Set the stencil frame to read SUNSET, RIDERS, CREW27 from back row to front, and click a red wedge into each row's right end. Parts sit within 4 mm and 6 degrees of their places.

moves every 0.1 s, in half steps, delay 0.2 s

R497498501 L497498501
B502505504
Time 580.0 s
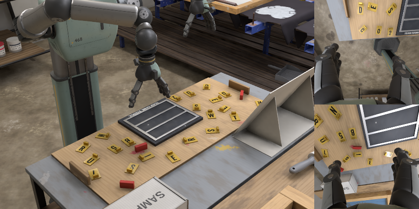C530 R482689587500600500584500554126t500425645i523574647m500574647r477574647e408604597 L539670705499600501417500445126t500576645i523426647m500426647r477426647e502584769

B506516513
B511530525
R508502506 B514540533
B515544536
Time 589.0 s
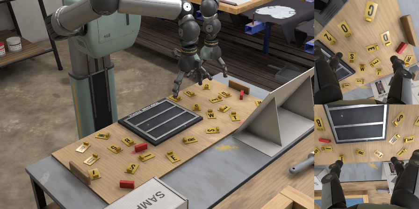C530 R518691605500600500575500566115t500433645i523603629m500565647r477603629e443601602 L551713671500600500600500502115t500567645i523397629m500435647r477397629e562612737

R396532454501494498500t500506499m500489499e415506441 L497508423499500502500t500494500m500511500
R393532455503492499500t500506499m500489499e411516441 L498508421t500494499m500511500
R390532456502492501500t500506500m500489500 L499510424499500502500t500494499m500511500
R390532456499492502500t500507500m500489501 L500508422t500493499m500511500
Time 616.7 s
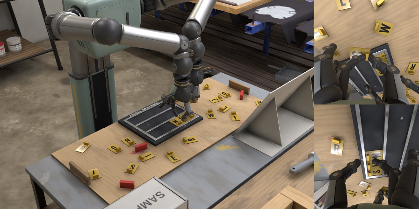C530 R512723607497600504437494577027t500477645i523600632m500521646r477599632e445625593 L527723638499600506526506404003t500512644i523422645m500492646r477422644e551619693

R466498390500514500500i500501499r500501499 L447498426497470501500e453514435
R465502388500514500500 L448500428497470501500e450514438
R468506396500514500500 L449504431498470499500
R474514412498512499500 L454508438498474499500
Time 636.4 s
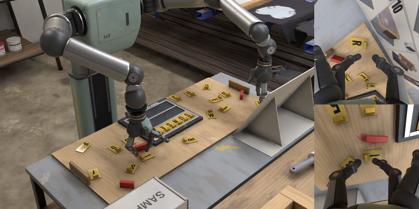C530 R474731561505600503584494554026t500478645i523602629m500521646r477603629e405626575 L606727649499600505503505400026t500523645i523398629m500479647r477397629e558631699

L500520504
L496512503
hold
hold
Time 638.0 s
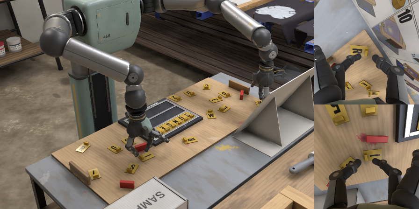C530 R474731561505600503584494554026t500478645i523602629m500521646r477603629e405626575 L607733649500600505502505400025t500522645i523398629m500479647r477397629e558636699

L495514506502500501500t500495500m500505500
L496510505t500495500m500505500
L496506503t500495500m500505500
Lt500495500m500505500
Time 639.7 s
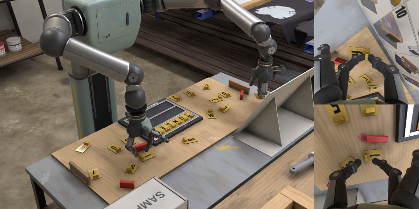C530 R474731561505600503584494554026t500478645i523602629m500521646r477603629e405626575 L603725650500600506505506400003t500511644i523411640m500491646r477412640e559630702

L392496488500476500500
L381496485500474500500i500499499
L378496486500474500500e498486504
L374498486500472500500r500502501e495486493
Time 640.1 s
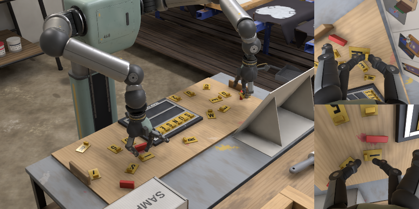C530 R474731561505600503584494554026t500478645i523602629m500521646r477603629e405626575 L581724647499600506521506402003t500511644i523414642m500491646r477419644e561627709

L375498484500472500500e492488485
L373500483497472501500e486484473
L372498485499472502500
L375498487500472500500
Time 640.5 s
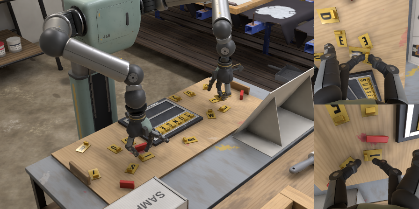C530 R474731561505600503584494554026t500478645i523602629m500521646r477603629e405626575 L554724643499600505541505409003t500511644i523416643m500491646r477420645e560623707

L376502485500472500500
L384506486499474502500e471492446
L399510489499478502500e468490447
L422514491500482500500e475506455
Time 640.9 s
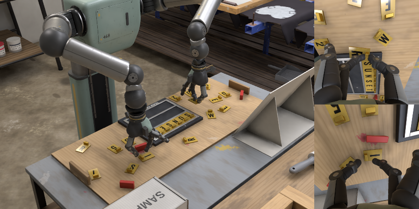C530 R474731560505600503584494554026t500478645i523602629m500521646r477603629e405626575 L527725639499600504558504419003t500511644i523416643m500491646r477420645e555623698

L449518495500488500500
L474516499
L490512502499498502500
L498508504
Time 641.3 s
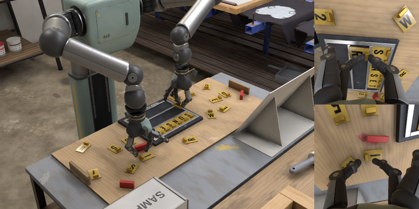C530 R474731560505600503584494554026t500478645i523602629m500521646r477603629e405626575 L515728637499600504566504425003t500511644i523416643m500491646r477420645e551625691

hold
hold
L499498502
hold
hold
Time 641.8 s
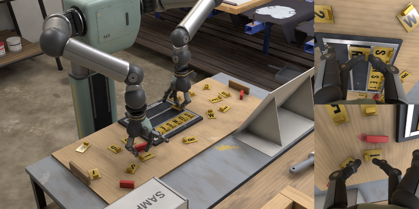C530 R474731560505600503584494554026t500478645i523602629m500521646r477603629e405626575 L515729637499600504566504425003t500511644i523416643m500491646r477420645e552626691

hold
hold
L501498503
L502498501
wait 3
R498508504500498500500t500502500m500497500 L497504501496500498500
R498518504t500504500m500495500 L498510499
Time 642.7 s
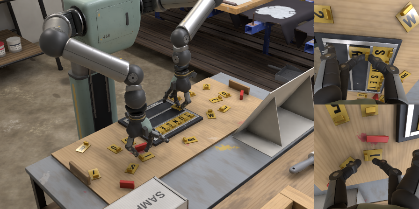C530 R474731560505600503584494554026t500478645i523602629m500521646r477603629e405626575 L515729637499600504566504425003t500511644i523416643m500491646r477420645e552626691

R499520502 L498512499498502499500
R499514502t500504500m500495500 L497510501
R498510504t500504500m500495500 L498508504
R498504504t500504500m500495500 L499504506
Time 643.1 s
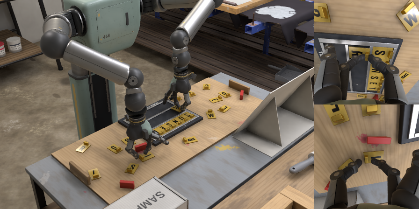C530 R474735560505600503584494555019t500481644i523602629m500517646r477603629e406629575 L515732636499600502565502424003t500511644i523416643m500491646r477420645e551627690

Rt500504500m500495500 L498500508
Rt500504500m500495500 L500500509
Rt500504500m500495500 L502500505502500501500
Rt500504501m500495500 L501500503
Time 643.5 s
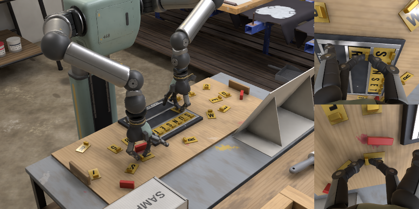C530 R474736561505600503584494555009t500485644i523602629m500512647r477603629e406629575 L515733637500600502565502424003t500511644i523416643m500491646r477420645e552628690

Rt500503499m500494497r500499501
Rt500510495i500498502m500482491r500495504 Lt500481491m500530481r500501500
Rt500517490i500496504m500472483r500494505
Rt500519490i500494505m500471482r500494505
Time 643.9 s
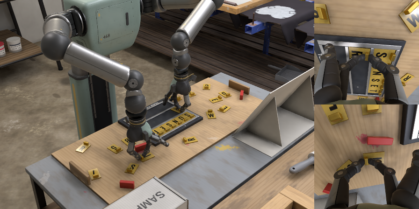C530 R474736560505600503584494555005t500487645i523602629m500510647r477602629e406629575 L515733637499600503565503424003t500511644i523416643m500491646r477420645e552628690

Rt500519490i500494505m500470482r500494505 Lt500485493i500496498m500523487r500501500
Ri500494505r500494505 L501498503t500495498i500499499m500508496r500500501
Ri500493505m500471483r500493505 Lt500501500i500501500m500499500r500499500
Ri500493504r500493504 L501500503i500501501
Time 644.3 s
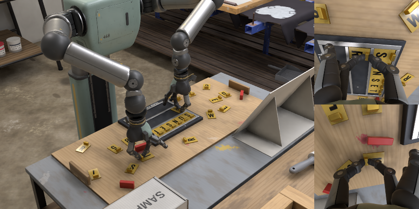C530 R473736560505600503584494555003t500488644i523596634m500508646r477595635e406629575 L515733637499600503565503424003t500512644i523415642m500491646r477422645e552628690

Ri500493504r500495504 Lt500501500i500503502
Ri500493504r500494503 Lt500501500m500500499
Ri500493504r500494503 Lt500503500i500497498m500497500r500496498
Ri500494503r500496502 Lt500508500i500490494m500492500r500490494
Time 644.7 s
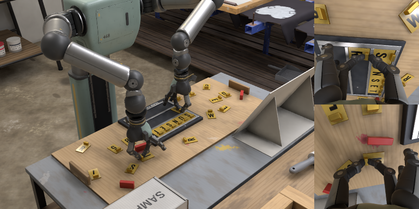C530 R473736560505600503584494555003t500488644i523588639m500508646r477588640e406629575 L515733637499600503565503424007t500513645i523417643m500489647r477421645e552628690

Ri500494503r500496502 Lt500512500m500490500r500484490
Ri500495503r500496502 Lt500509500i500490493r500484489
Lt500504500i500492494m500496500r500488491
Li500492494r500492493
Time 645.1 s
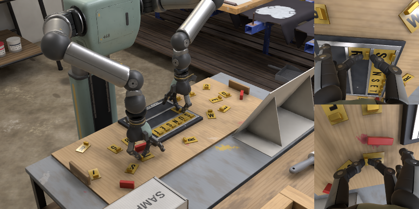C530 R473736560505600503584494555003t500488644i523581643m500508646r477582643e406629575 L515733637499600503565503424023t500521645i523409639m500481646r477409638e552628690

Rr500498501 Lt500499500i500493494r500495496
R501486503 Li500495495
R501472503
R501458503 Li500496496r500499499
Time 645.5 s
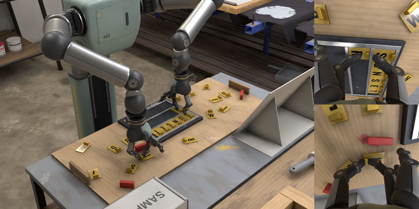C530 R473736561505600503584494555003t500488644i523578645m500508646r477579645e406629575 L515733637499600503565503424027t500524645i523401632m500479646r477399630e552628690

R501448507500498500500 L498496504i500498498
R506448516500490500500 L498490504
R513460528500480500500 L501480503
R526476552500464500500e532478511 L503470504i500495495
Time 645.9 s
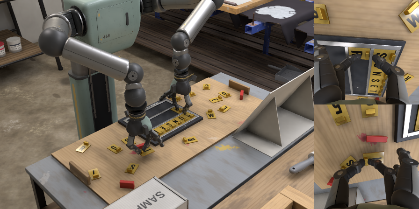C530 R474726561505600503583494556003t500488644i523578645m500508646r477578645e404624576 L515733637499600503565503424027t500523645i523402633m500479646r477398629e552628690

R540488575500448500500e549480515 L505464507
R548496594499436502500e558484517 L521466517
R554496608500426500500e569484522 L541472531500504500500
R557496612498424499500e575482529 L566482547502506501500
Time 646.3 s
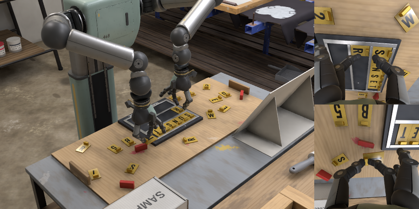C530 R480722574503600504561495579003t500488644i523578645m500508646r477578645e412619578 L516727638499600503565503424026t500523645i523402633m500479646r477398629e553623694

R556498614498422499500e581486535 L589492560502508501500
R558498615500420500500e585488541 L607498569500510500500
R557498612501422498500e584490547 L613500574500510500500
R553502610501424498500e583492553 L616500578502510501500
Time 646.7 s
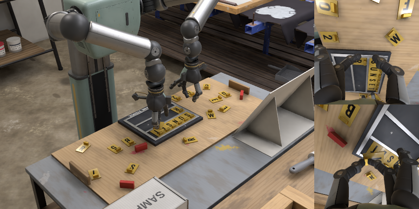C530 R493722598501600504507496600003t500488644i523578645m500508646r477578645e429615586 L532723649499600504561504421026t500523645i523402633m500479646r477398629e560621711

R552504605499428497500e580494559 L614498577503510499500
R542508587499440497500 L604502570503510499500
R531514568501452498500 L594508563503510499500
R519518544501468498500 L574516549501508498500e504508538
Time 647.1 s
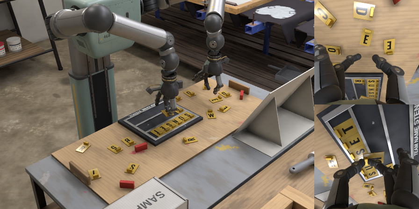C530 R505723621499600503452497588003t500488644i523578645m500508646r477578645e446613598 L558724665498600505555505417026t500523645i523402633m500479646r477398629e565622731

R509516522500482500500 L551522533501504498500
R501512507 L527524518501502498500
R497508501 L510524507
L499516502
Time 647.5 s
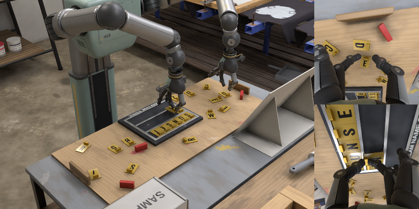C530 R509727630498600503434497575003t500488644i523578645m500508646r477578645e452615602 L573728675498600506551506414026t500523645i523402633m500479646r477398629e565625737

L497510501
L497504501
hold
L496498500
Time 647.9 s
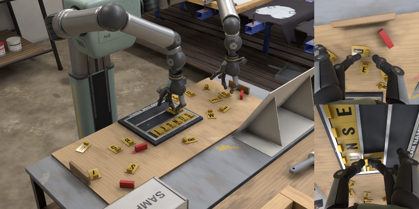C530 R509728630498600503435497576003t500488644i523578645m500508646r477578645e452616602 L573732676498600506551506414026t500523645i523402633m500479646r477398629e566626737

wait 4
R496498500
R494498499 L496496498
R495498497 L495496497
hold
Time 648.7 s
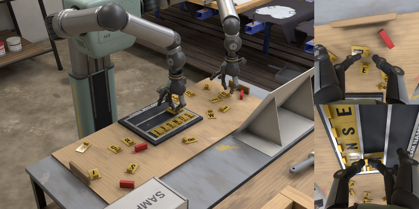C530 R509728630498600503435497576003t500488644i523578645m500508646r477578645e451616602 L573732676498600506551506414026t500523645i523402633m500479646r477398629e566626737

hold
hold
R494504504495500497500 L497510501t500497500m500503500
R493508505489500495500 L496520500501500503500t500495500m500505500
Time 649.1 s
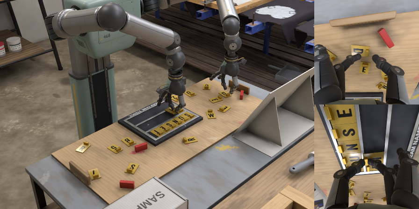C530 R509728629498600503435497576003t500488644i523578645m500508646r477578645e451616602 L573732675498600506551506414026t500523645i523402633m500479646r477398629e566626737

R496510505 L496520500
R496508503 L497514501t500495500m500505500
R495506502 L497508501t500495500m500505500e503518499
R494504504 L496504500t500495500m500505500e503520499
